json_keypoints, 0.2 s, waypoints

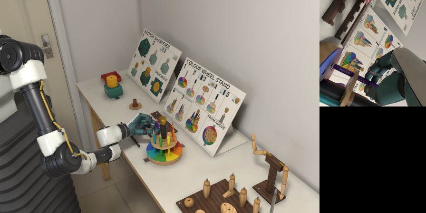R 334 -469 907, 36 -92 -17, 93 36 1, 7, tips 15 35 124, 24 58 126, 7 57 125, -10 41 63, -21 40 57. Base. Camera -662 -943 1746, 76 35 -55, 38 -92 -5
{"arm": {"points": [291.4, -358.7, 927.4, 321.6, -473.8, 906.8, 346.8, -464.1, 907.0], "thumb": [15.2, 35.5, 123.9], "index": [24.0, 57.8, 125.7], "middle": [6.9, 57.2, 125.2], "ring": [-9.8, 41.0, 63.3], "little": [-21.3, 39.9, 57.1]}, "base": [0.0, 0.0, 0.000]}

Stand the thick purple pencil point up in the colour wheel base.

{"arm": {"points": [290.1, -357.9, 924.0, 321.9, -472.9, 905.9, 345.3, -463.7, 906.4], "thumb": [15.8, 37.3, 123.9], "index": [23.8, 56.9, 125.5], "middle": [6.9, 56.5, 124.9], "ring": [-9.8, 41.1, 63.2], "little": [-21.0, 39.9, 57.1]}, "base": [0.0, -0.1, 0.000]}
